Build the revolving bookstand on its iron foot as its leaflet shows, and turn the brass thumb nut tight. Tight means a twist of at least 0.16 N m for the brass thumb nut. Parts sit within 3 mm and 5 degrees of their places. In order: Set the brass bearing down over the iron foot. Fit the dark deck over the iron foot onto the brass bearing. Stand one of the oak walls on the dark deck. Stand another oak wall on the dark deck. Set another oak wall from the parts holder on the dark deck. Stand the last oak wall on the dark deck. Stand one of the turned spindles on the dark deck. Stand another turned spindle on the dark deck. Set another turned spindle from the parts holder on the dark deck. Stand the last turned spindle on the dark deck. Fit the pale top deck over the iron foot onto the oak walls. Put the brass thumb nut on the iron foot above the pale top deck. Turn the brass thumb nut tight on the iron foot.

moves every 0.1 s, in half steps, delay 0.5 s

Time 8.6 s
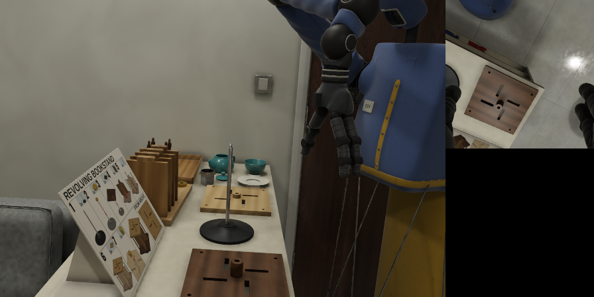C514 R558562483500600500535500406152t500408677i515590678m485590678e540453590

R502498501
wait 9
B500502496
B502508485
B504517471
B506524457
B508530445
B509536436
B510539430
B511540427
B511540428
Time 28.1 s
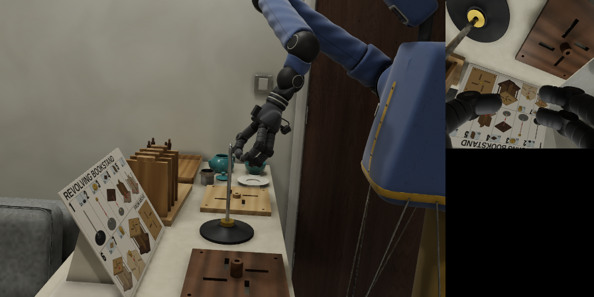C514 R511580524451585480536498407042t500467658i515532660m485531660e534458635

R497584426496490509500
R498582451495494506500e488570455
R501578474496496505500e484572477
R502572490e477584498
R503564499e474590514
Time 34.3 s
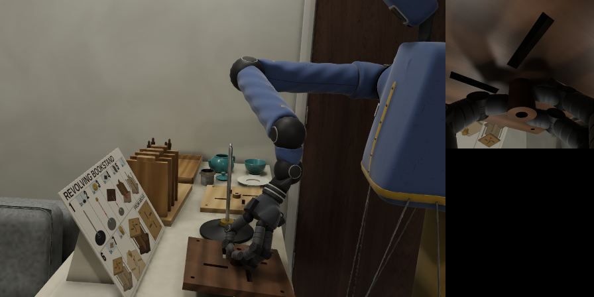C514 R507630485450581469551499414020t500478658i515523660m485516659e518523609

R504494502
hold
R503498508
R503504517
R504510524
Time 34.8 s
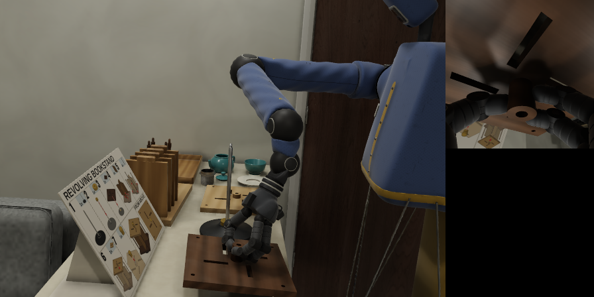C514 R507628485454583470551498414020t500478658i515523660m485516659e518521609

R503512528
R503512526e494506522
R503512523e495506520
R504512515t500514492i500485493m500492496e496508514
R504512506
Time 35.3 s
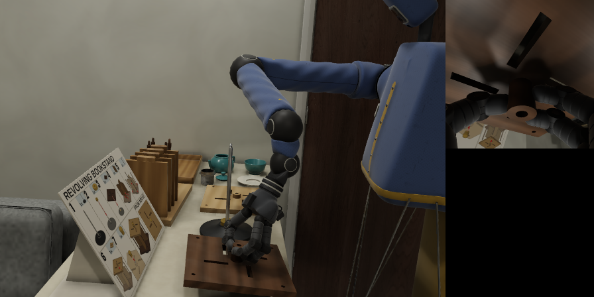C514 R507629486454583470551498414020t500478658i515523660m485516659e518522610

R504510502
R502512501
R502512501
R504512502
R502510501t500507496i500492497m500495497
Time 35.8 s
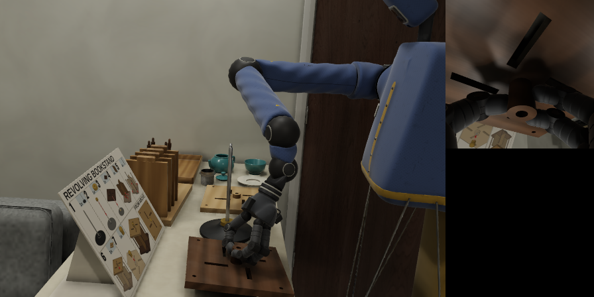C514 R507634492454583470551498414020t500478658i515523660m485516659e517524615

Rt500501500i500500501m500500499
R502500501t500499500i500501501m500502500
Rt500497500i500503501m500503500
Rt500496500i500503500m500504500
Rt500492500i500507500m500511500
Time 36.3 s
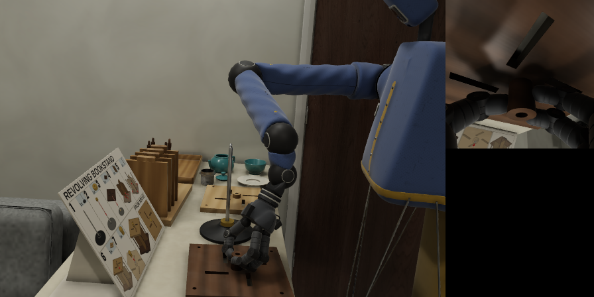C514 R507639492454584470551498414020t500478658i515523660m485517660e517527615

Rt500492501i500509500m500513500
Rt500494500i500505500m500510500
Ri500501500m500504500
Rm500501500
hold
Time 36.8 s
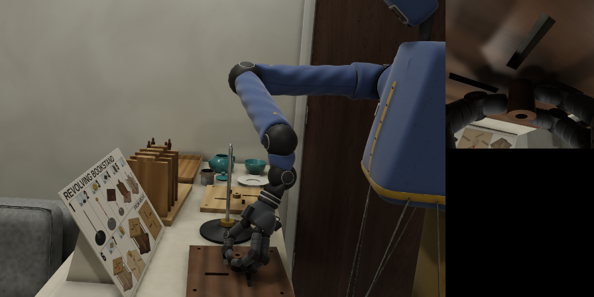C514 R507639493454584470551498414026t500474658i515526660m485520660e517528615

hold
R503498499502500496500
R503498499503500493500
R502496501508500488500
R502498501514500480500
R500498500516500474500
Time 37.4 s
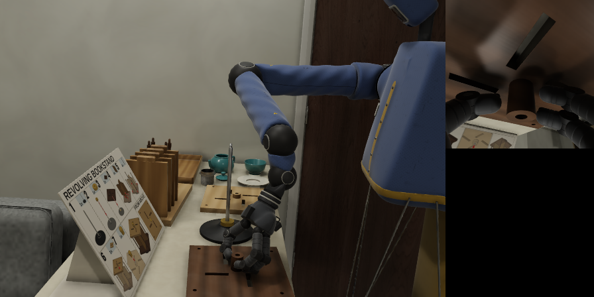C514 R507639493454584470551498414043t500466658i515532660m485532660e517528615

R503498499517500473500
R502498501517500473500
R502498501517500473500
R503498499515500476500
R503498499512500484500
